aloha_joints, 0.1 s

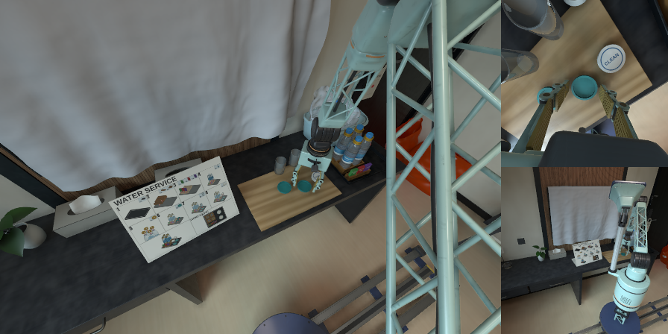R joints -22 49 115 0 16 17, 673 264 32, 0 0 -100, 8 -100 0, 82. Torso joints 124. Base. Camera 49 245 820, 58 30 -76, 46 -89 0
[-0.389, 0.862, 2.001, 0.003, 0.279, 0.304, 0.46, 0.124, 0.000, 0.000, 0.000]

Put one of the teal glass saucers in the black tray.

[-0.389, 0.862, 2.001, 0.004, 0.280, 0.303, 0.37, 0.124, 0.000, 0.000, 0.000]
